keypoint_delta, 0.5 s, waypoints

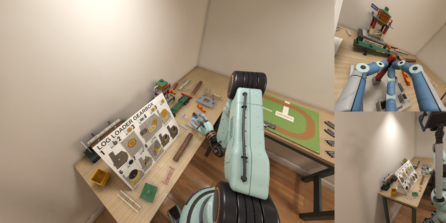R 181 632 525, -41 7 91, 91 -3 41, 7, tips 0 -14 145, 8 7 145, -7 7 145. Base. Camera 719, 0 74 67, 100 0 0

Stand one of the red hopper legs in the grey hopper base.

R500500500477501490523500511t500490501i512505502m486505502 B500500500
